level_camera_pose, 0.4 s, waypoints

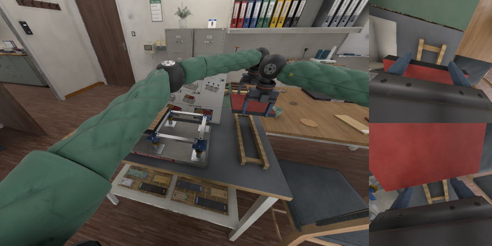R 338 323 506, 0 100 -2, 97 0 -23, 90. L 387 320 719, 0 100 3, 97 0 -23, 90. Base. Camera 452, 0 60 80, 100 1 0
R585581377500600498597500477090 L597580430500600503597500477090 B500500500

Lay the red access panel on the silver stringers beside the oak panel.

R573576359500600500597500476090 L585576409500600500597500476090
